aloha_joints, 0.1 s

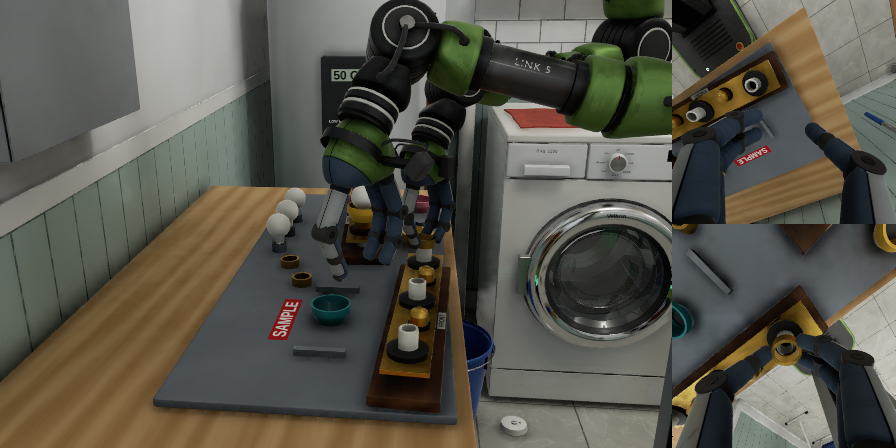R joints -29 -15 105 20 -54 148, 366 -29 104, 0 0 -100, -59 -81 0, 24, tips 0 -20 145, 12 21 146, -12 21 146. L joints 1 -10 114 -32 -80 -127, 437 285 191, 0 0 -100, 57 82 0, 46, tips 0 32 145, 12 -31 146, -12 -31 146. Torso joints 760. Base. Camera 373 971 470, 12 -94 -33, -99 -13 -1
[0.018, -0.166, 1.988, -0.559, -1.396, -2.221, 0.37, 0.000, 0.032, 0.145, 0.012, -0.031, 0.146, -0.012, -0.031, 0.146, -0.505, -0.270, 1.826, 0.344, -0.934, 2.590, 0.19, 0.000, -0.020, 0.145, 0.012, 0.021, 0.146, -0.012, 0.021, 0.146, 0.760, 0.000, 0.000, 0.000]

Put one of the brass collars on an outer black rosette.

[0.018, -0.166, 1.988, -0.559, -1.396, -2.221, 0.37, 0.000, 0.033, 0.146, 0.012, -0.031, 0.146, -0.012, -0.031, 0.146, -0.505, -0.265, 1.782, 0.355, -0.896, 2.572, 0.08, 0.000, -0.010, 0.142, 0.012, 0.013, 0.144, -0.012, 0.013, 0.144, 0.760, 0.000, 0.000, 0.000]
